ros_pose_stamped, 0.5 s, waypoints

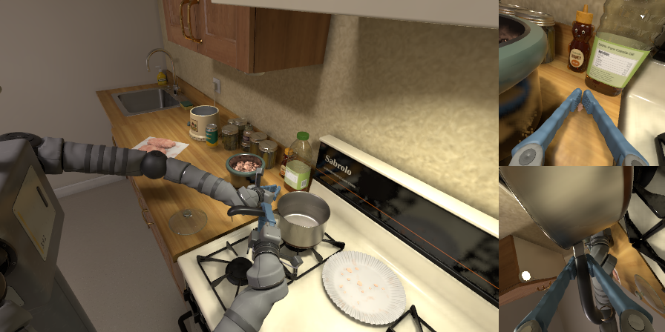R 660 -107 151, 45 89 -6, -29 8 -95, 10. L 836 112 19, 80 46 -38, 50 -87 0, 3. Camera 356 -624 704, 36 75 -55, 91 -42 2
right_pose: {position: {x: 0.6603, y: -0.1067, z: 0.1515}, orientation: {x: -0.677, y: 0.272, z: -0.056, w: 0.681}}
right_gripper: {position: 0.0105}
left_pose: {position: {x: 0.8358, y: 0.1124, z: 0.0188}, orientation: {x: -0.803, y: -0.215, z: -0.537, w: 0.141}}
left_gripper: {position: 0.0026}

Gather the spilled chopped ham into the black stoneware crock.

right_pose: {position: {x: 0.6601, y: -0.1067, z: 0.1526}, orientation: {x: -0.678, y: 0.267, z: -0.061, w: 0.682}}
right_gripper: {position: 0.0003}
left_pose: {position: {x: 0.7053, y: 0.0650, z: 0.0203}, orientation: {x: -0.904, y: -0.056, z: -0.424, w: 0.025}}
left_gripper: {position: 0.0062}
